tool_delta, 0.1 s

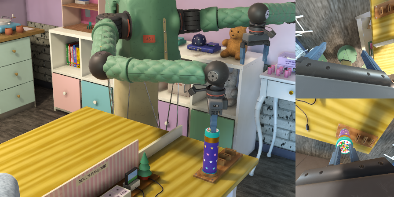R 248 673 1464, 1 100 0, 8 0 100, 26. L 476 534 1879, 0 100 0, -92 0 -39, 110. Base. Camera 873, 0 36 93, 100 -1 0

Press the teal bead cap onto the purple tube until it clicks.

R500500527499500500500 L501500501500500500500 B500500500
